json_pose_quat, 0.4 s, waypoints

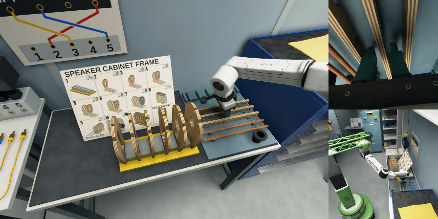R 641 -399 36, -16 -29 -94, 86 -51 1, 26. Base. Head -44 50. Camera 498 141 626, 46 -45 -77, -69 -72 0
{"arm": {"position": [0.641, -0.399, 0.036], "rotation": [0.087, 0.855, 0.490, -0.145], "gripper": 0.026}, "base": [0.000, 0.000, 0.000], "head": [-0.768, 0.874]}

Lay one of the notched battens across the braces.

{"arm": {"position": [0.642, -0.399, 0.036], "gripper": 0.002}}
